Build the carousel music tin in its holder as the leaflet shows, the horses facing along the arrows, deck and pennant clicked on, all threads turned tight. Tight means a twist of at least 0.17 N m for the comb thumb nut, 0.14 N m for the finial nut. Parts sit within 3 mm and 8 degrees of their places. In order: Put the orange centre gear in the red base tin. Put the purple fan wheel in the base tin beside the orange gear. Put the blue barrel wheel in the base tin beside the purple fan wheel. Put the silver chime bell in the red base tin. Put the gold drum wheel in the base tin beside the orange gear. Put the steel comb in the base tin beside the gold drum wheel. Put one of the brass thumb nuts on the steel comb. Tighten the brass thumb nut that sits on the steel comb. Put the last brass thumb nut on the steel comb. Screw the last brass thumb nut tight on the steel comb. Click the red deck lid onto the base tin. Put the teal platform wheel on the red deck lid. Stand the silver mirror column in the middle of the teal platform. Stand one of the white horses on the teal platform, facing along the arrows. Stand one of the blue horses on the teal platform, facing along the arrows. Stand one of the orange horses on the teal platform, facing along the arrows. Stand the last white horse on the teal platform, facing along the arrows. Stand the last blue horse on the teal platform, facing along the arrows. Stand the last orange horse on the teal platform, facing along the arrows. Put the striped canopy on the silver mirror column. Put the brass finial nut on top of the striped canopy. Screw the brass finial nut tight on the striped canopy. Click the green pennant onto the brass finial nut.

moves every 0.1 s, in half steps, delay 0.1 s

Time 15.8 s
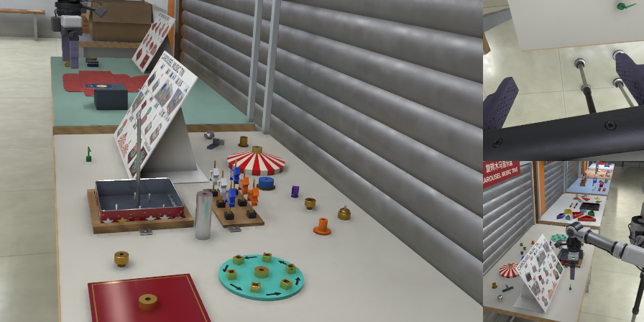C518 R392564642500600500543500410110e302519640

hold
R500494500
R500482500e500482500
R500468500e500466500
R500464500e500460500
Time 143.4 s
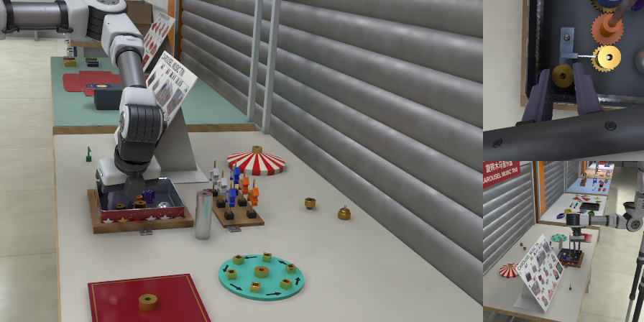C518 R449615519477589539585499553022e430525572

R502502501500546500500
R502502501500568500500
R502502501500576500500
R502502501500574500500
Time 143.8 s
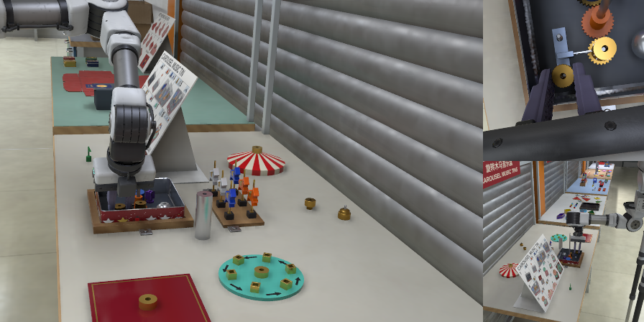C518 R450615519488589544596499529022e431522571

R502502499500562500500
R501502498500538500500
hold
hold
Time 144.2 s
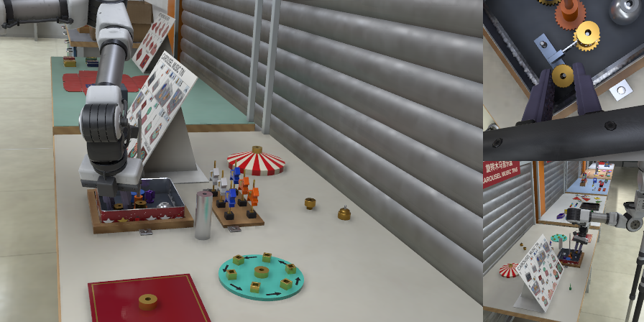C518 R450615519507589546599499487022e431518570

R500502500500500500510
R500502500500500500507
hold
hold
hold
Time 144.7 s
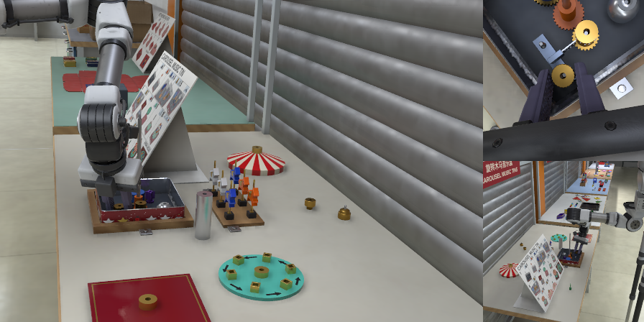C518 R450615519507589545599499486029e431518570

hold
R500498500
R500484500
R500472500498494499500
R498478501489470501500
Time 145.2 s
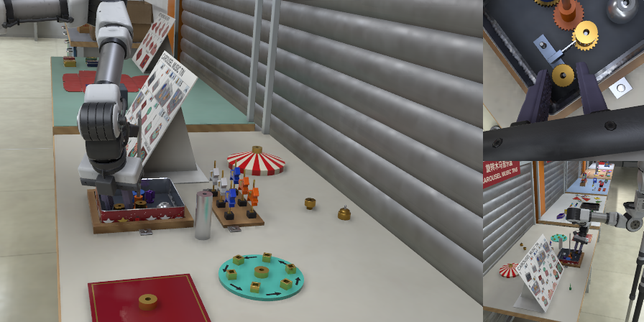C518 R450614519507589545599499486029e431517570

R494492500479438500500
R494502498474410497500e462540560
R495504496473396492500
R495504496475388486500
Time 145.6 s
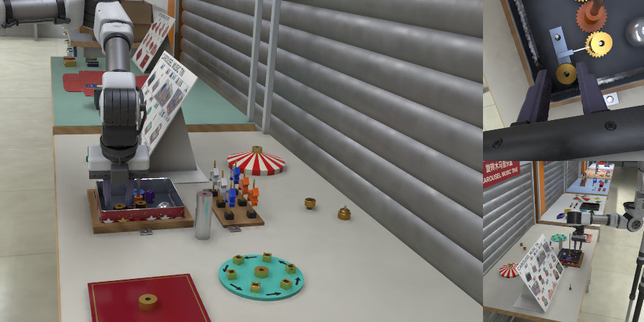C518 R449612519491594532595499532029e426519577

R499502498478386483500
R501502498483386479500
R504502499486386475500
R506502500491388474500e450520542
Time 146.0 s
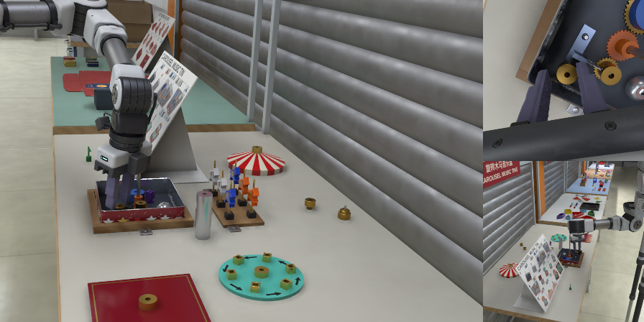C518 R449612518488599507544499590029e415526589

R508500502497388474500
R506500500501386484500
R502500499500388492500e488524507
R502502501501398498500
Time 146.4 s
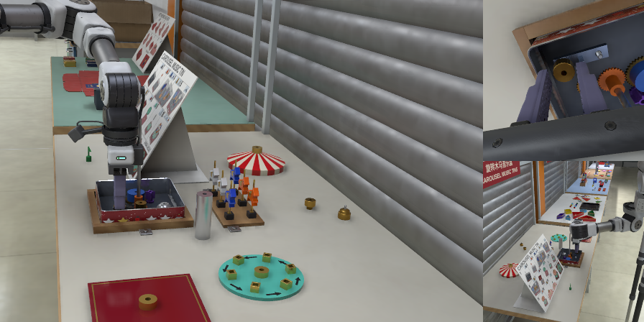C518 R450612519500600500468500595029e408529596

R502504501500416500500
R502510499500448500500
R502514499500478500471
hold
